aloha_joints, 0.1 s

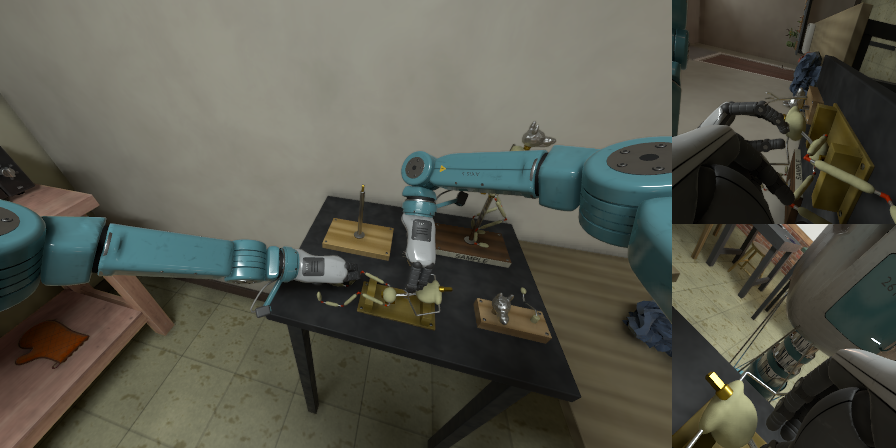R joints 104 27 -119 67 -43 95 49, 462 -207 951, -4 1 -100, -95 31 4, 14, tips 15 34 125, 21 61 126, 4 64 126. L joints 97 21 -123 91 53 14 -4, 502 -69 932, 46 -49 -74, 32 87 -37, 8, tips 16 -31 123, 16 -66 124, 7 -44 71. Torso joints 314. Base. Head -6 40. Camera 150 -9 1379, 76 -8 -64, -10 -99 0
[1.699, 0.364, -2.153, 1.591, 0.919, 0.245, -0.064, 0.09, 0.016, -0.031, 0.123, 0.016, -0.066, 0.124, 0.007, -0.044, 0.071, 1.810, 0.475, -2.072, 1.165, -0.747, 1.654, 0.853, 0.14, 0.015, 0.034, 0.125, 0.021, 0.061, 0.126, 0.004, 0.064, 0.126, 0.314, 0.000, 0.000, 0.000, -0.105, 0.697]

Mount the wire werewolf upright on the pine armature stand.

[1.812, 0.390, -2.240, 1.630, 0.964, 0.303, 0.112, 0.19, 0.015, -0.023, 0.124, 0.015, -0.071, 0.125, 0.007, -0.044, 0.073, 1.825, 0.577, -2.052, 1.242, -0.753, 1.649, 0.777, 0.50, 0.015, 0.013, 0.124, 0.021, 0.077, 0.126, 0.004, 0.078, 0.125, 0.314, 0.000, 0.000, 0.000, -0.102, 0.696]
